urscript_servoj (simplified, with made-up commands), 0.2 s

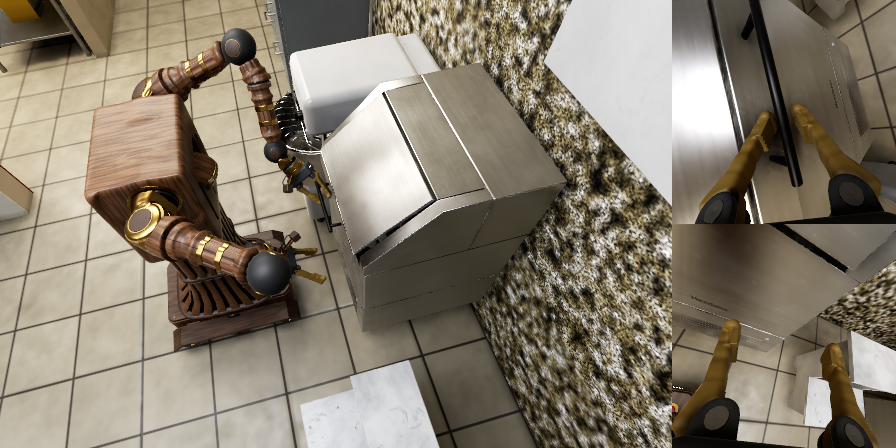R joints 105 41 18 139 -4 82 -52, 393 -277 653, 79 -10 -60, 3 -98 20, 100. L joints 121 -4 38 112 12 33 76, 467 -79 726, 54 -51 -66, -77 1 -64, 21. Torso joints 203. Camera 375 -812 1736, 9 52 -85, 97 -25 -5
right: servoj([1.8378, 0.7076, 0.3139, 2.4339, -0.0744, 1.4312, -0.9124])
right: rq_move(1)
left: servoj([2.1098, -0.0765, 0.6561, 1.9600, 0.2158, 0.5831, 1.3347])
left: rq_move(200)
set_torso([0.203])

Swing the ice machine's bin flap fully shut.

right: servoj([1.8370, 0.7070, 0.3145, 2.4334, -0.0739, 1.4321, -0.9123])
right: rq_move(0)
left: servoj([2.0341, -0.0837, 0.6384, 1.9212, 0.1469, 0.6880, 1.3193])
left: rq_move(199)
